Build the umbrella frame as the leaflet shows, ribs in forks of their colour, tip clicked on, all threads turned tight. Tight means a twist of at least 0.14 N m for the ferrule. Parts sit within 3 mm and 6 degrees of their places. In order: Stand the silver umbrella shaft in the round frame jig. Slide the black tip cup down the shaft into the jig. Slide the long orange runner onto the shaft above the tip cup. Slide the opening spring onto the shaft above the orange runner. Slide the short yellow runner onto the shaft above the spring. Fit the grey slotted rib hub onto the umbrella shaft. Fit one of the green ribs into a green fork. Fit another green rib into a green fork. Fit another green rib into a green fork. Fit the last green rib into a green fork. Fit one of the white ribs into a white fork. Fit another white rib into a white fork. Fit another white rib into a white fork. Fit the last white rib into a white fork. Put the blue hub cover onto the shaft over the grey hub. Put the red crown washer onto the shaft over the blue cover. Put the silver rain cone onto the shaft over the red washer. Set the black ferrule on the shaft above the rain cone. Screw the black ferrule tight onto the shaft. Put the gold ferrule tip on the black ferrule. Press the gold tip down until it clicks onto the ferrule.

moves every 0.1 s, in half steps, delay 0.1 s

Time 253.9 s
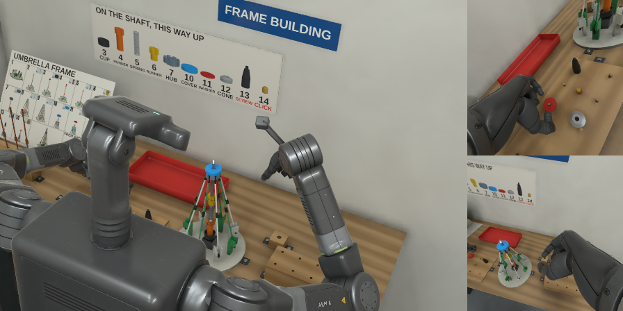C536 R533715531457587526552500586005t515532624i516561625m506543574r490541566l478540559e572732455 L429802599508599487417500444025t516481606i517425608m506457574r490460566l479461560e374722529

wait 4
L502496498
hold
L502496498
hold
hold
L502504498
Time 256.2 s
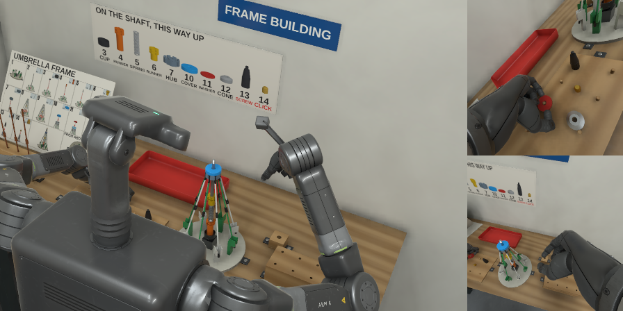C536 R533715531457587526552500586005t515532624i516561625m506543574r490541566l478540559e572732455 L430808599509599487417500444020t517478607i517430608m506457574r490460566l479461560e378726530

Lt499497499i500505498m500500497r500500497l501500497
Lt500495499
Lt500494499i501506499m500500497r500500497l501499497
Lt501494498m500500497r500500497l501500497
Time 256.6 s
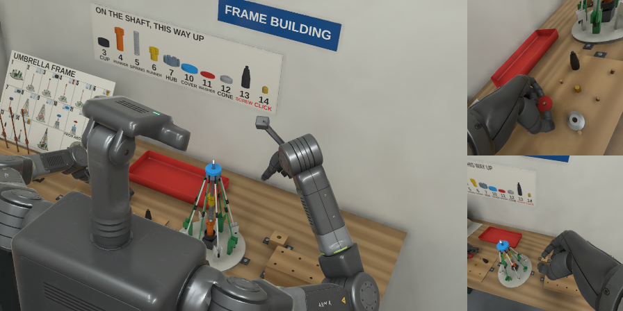C536 R533715531457587526552500586005t515532624i516561625m506543574r490541566l478540559e572732455 L430808599509599487417500444019t517478606i517432607m506457571r490460564l479461557e378726530

Lt500494498i501507498m500500497r500500497l500500498
Lm500500497r500500497l500500498
Lt500497499i501505499m500500497r500500497l500500498
Lt500499499i501503499m500500497r500499498l500499498
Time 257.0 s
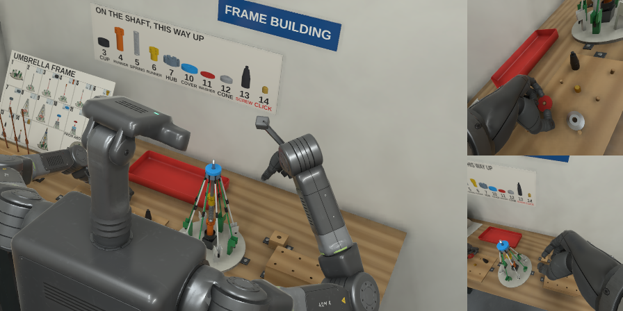C536 R533715531457587526552500586005t515532624i516561625m506543574r490541566l478540559e572732455 L430808599509599487417500444018t517476606i517432608m506456568r490460560l479461554e378726530

L501490496m500499498l500499499
L501482496i500504499m500499500r500498500l500499500e491484502
L503466497e485474503
L509452494500498500500
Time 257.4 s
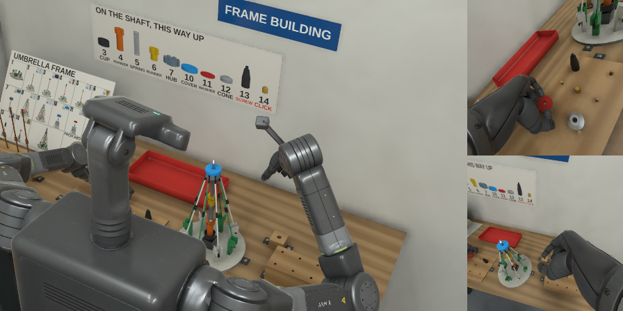C536 R533715532457587526552500586005t515532624i516561625m506543574r490541566l478540559e572732455 L430805598508599487417499444019t517477606i517431608m506456566r490459559l479460553e376725530

L521440486500494500500
L538432477500492500500
L553428471500488500500t499498499l500500501
L566424467500484500500t499497499i501505498
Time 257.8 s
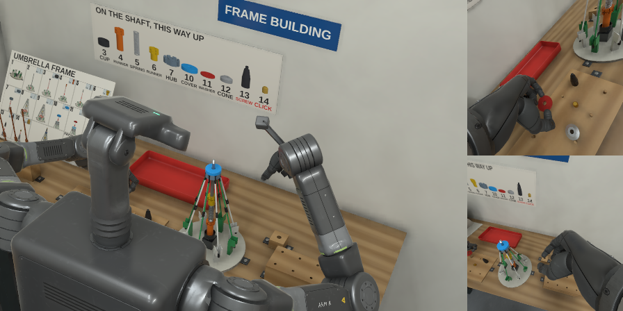C536 R533714531457587526552500586005t515532624i516561625m506543574r490541566l478540559e572733456 L436793595509599487420500440019t517477606i517431608m506455566r490458559l478459553e371717530

L573420465500482500500i501506498m500500499r499500499l500500499e494446507
L572422462500482500500t499496499i501507498m500500498r499499498l500499498e504450511
L572422462498482498500t500495498i501507497
L572422462498482500500i501507497m500500498r500499498
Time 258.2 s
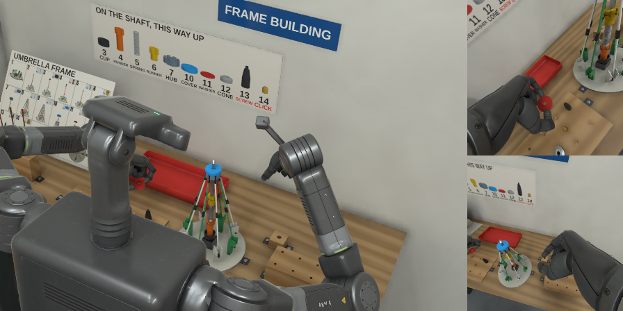C536 R533715531457587526552500586005t515532624i516561625m506543574r490541566l478540559e572732455 L451777588510599489428500430018t517477607i517432608m506455565r490457558l478459552e369706531

L571422464498482500500
L573422465500482500500l500500499
L572424462500482500500
L573422463500482500500e542468521
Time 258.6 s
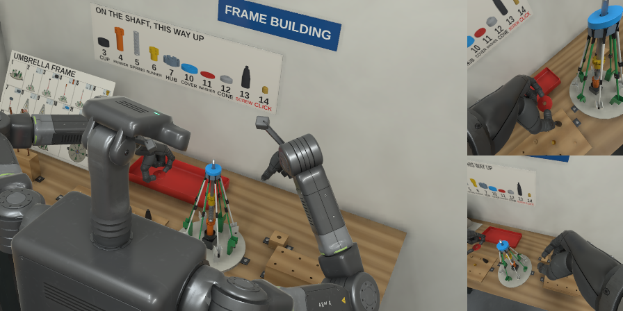C536 R533715531457587526552500586005t515532624i516561625m506543574r490541566l478540559e572732455 L467760581512599490438500422018t517477607i517432607m506455563r490457556l478458551e373700534

L572422462498482500500e552464523
L572422462498482500500e559466523
L572424462500484500500e563464520
L573424463500486500500
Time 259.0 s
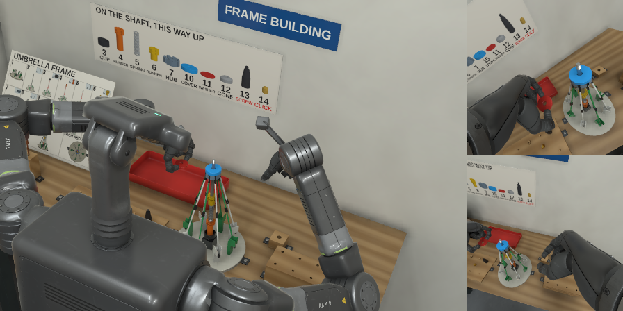C536 R533715531457587526552500586005t515532624i516561625m506543574r490541566l478540559e572733456 L482744573513599491449499414018t517477607i517432607m506455563r490457556l478458551e383693538

L573432463500488500500i501506498
L569446464500492500500t500496498
L555462471500496500500t499499499i500503499l501500501
L540482478m500500502r500501502l501500502
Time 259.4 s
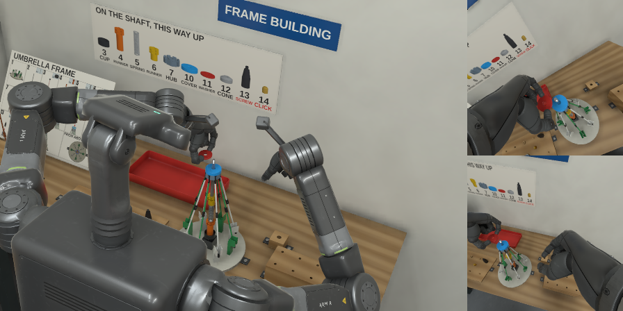C536 R534715531457587526552500586005t515532624i516561625m506543574r490541566l478540559e572732455 L497731566514599493455500410018t517476607i517432607m506455563r490457556l478458551e398686542

L521498486i501504499l501501502
L506506493m500500503r500501502
L498506498
hold
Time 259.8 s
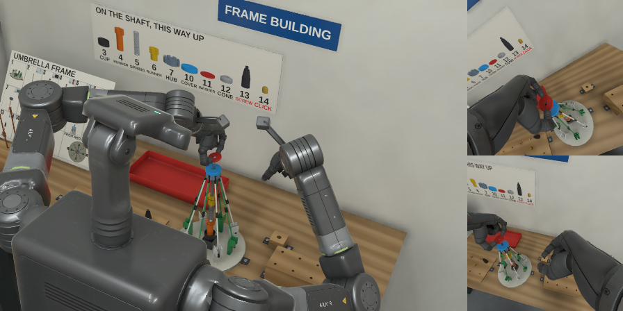C536 R534715531457587526552500586005t515532624i516561625m506543574r490541566l478540559e572732455 L501731563514599492456499410018t517477607i517432607m506455566r490458558l478459553e404685542

hold
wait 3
L496500499
hold
hold
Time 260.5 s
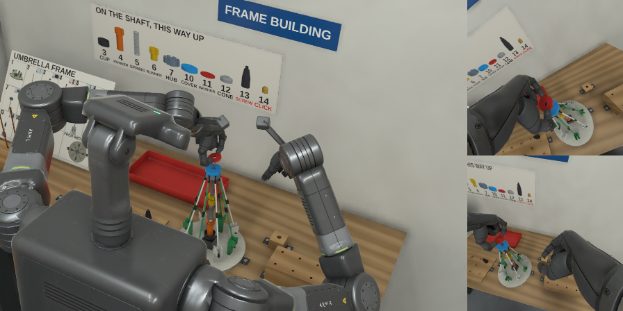C536 R534715531457587526552500586005t515532624i516561625m506543574r490541566l478540559e572732455 L501731564514599492456499410018t517477607i518432608m506455567r490458559l479460553e404685542

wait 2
L500498498499500504500
L500498498501498506500
L500496498500498508500
L500496498498500510500e516486499
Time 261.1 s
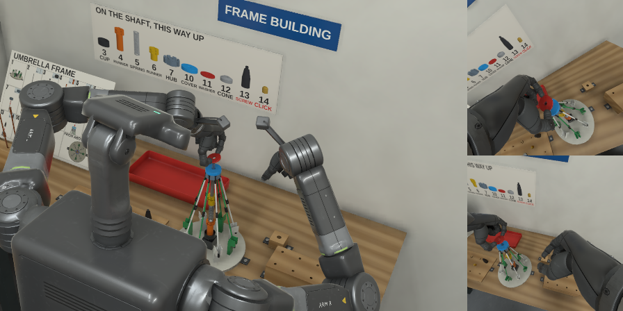C536 R534715531457587526552500586005t515532624i516561625m506543574r490541566l478540559e572732455 L501732564511599492456498410018t517477607i518432608m506455567r490458559l479460553e405685542

L500496498498500510500e516486499
L500498500500500510500e516490499
L500498500500500510500
L500498498500500508500
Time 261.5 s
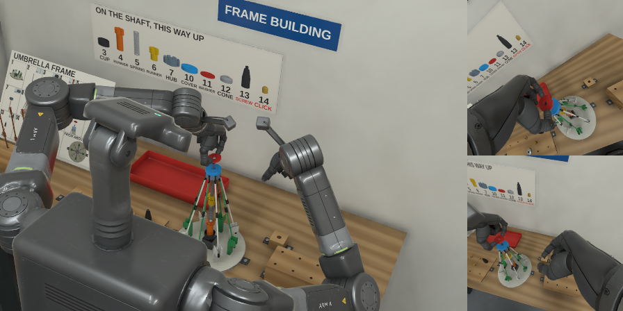C536 R534715531457587526552500586005t515532624i516561625m506543574r490541566l478540559e572733456 L501732564504600491457494410018t517477607i518432608m506455567r490458559l479460553e408682542

L498504498499500506500
L498506498499500504500t500498499i500503500r500500501l500500501
L498508500
L498508500
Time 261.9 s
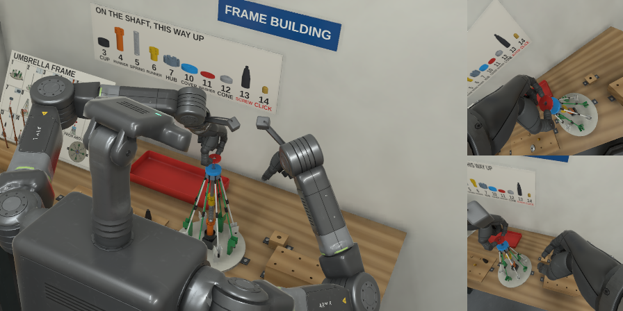C536 R534715531457587526552500586005t515532624i516561625m506543574r490541566l478540559e572733456 L501732564499600491457491410018t517477607i517432608m506455567r490458559l478460553e411682542

L498506500
L498502498
hold
hold
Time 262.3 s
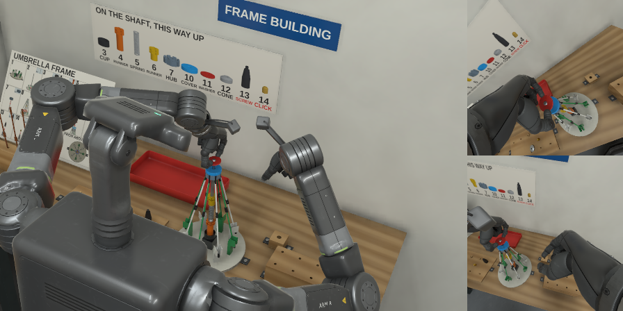C536 R534715531457587526552500586005t515532624i516561625m506543574r490541566l478540559e572733456 L501734564499600491457491410018t517477607i517431608m506455567r490458560l478460554e411683542

L498502498500500502500
L498506498501500504500
L500512498501500506500
L500514500500500508500
L500516500500500510500
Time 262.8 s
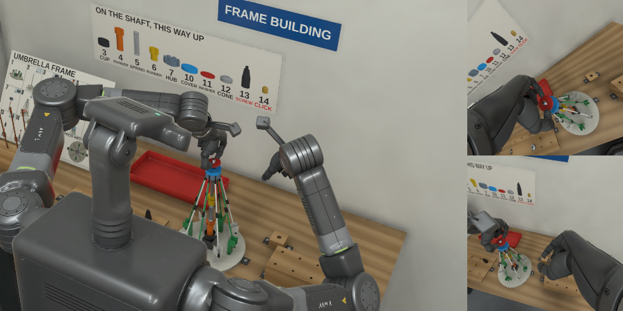C536 R534715531457587526552500586005t515532624i516561625m506543574r490541566l478540559e572733456 L501736564496600491457490410018t517476607i517431608m506455567r490458560l478460554e412683543

L498514498500500508500
L498510498501500506500
L498504498
L498504498t500498498
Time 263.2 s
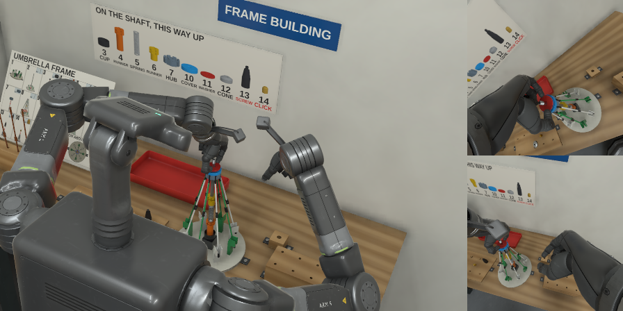C536 R534715531457587526552500586005t515532624i516561625m506543574r490541566l478540559e572733456 L501739564491599491458488410018t517477607i517432608m506455567r490458560l478460554e415683543

Lt500497498i501504499r500500499
Lt500496498m500500499r500500498l501499499
Li500505499m500500498r500499498l500499498
Lt499495497i500505499m500500497r500499498
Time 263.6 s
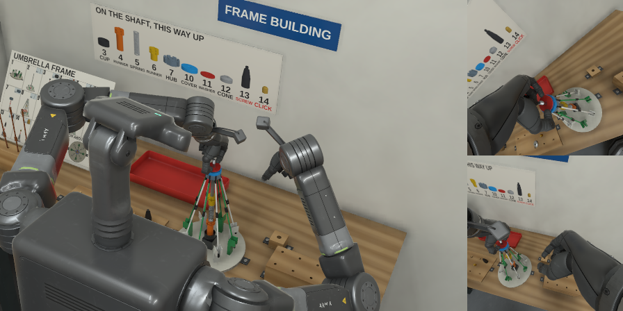C536 R534715531457587526552500586005t515532624i516561625m506543574r490541566l478540559e572733456 L501739564490599491458488410018t517477607i518432607m506455566r490458559l478459554e415684543

L498498498500500500500t499494497r500499498
Ll500500499
Li501506499
hold
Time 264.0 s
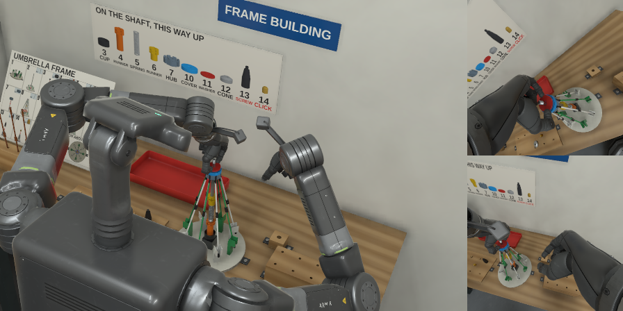C536 R534715531457587526552500586005t515532624i516561625m506543574r490541566l478540559e572733456 L501739564490599491458488410018t517476607i517432607m506455564r490457556l478459552e415683543

Lt500496498i501504499
Lt500499500i500501500
Lt500501500i500499500
Lt500502500
Lt500502499i500498500
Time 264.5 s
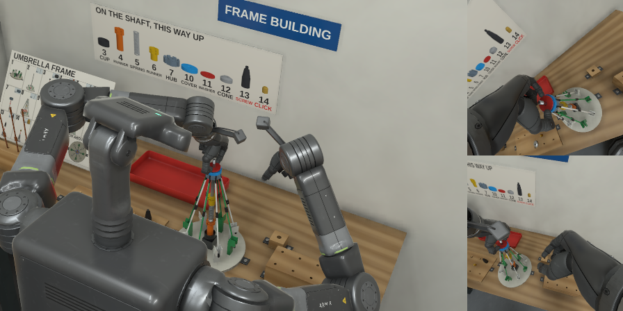C536 R534715531457587526552500586005t515532624i516561625m506543574r490541566l478540559e572733456 L501739564490599491458488410019t517477607i517431607m506455563r490457556l478459551e415683543

Lt499503499i499497500
Lt499504500i499494500m500500502r500501502l500500501
Li499493500m500501506r500503503l501501504
Lt500501500i499494501m500501507r500502506l500501503
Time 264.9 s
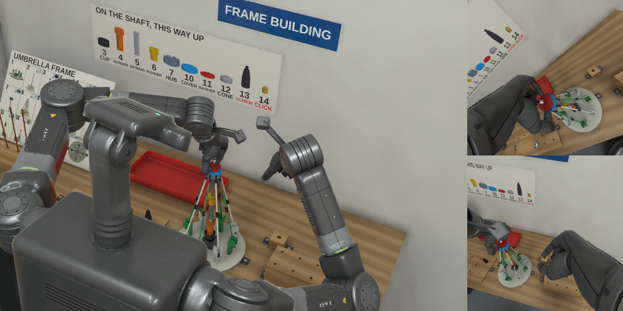C536 R534715531457587526552500586005t515532624i516561625m506543574r490541566l478540559e572733456 L501739564490599491458488410025t516481607i517427607m506456565r490458557l478459552e415683543

Li499496501m500501507r500500504l501502505
Lm500500505r500500503l500500503
Lr500500502l500500503
L498498500i500499501r500500502l500500502
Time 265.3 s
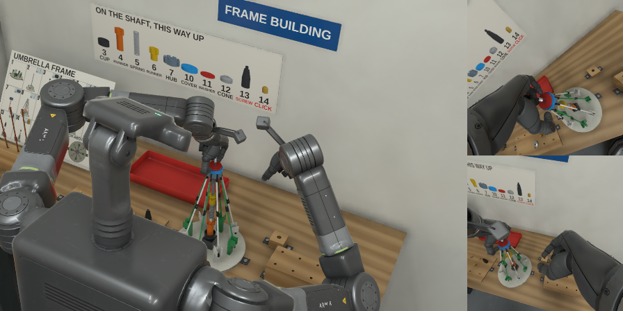C536 R534715531457587526552500586005t515532624i516561625m506543574r490541566l478540559e572733456 L501739564490599491458488410026t516481606i516424607m506457573r490459562l478460557e415683543

L493496503m500500501r500500502
L485490505r500500502
L476480507i500500501l501500501
L467476511t500497500i500503500r500500501
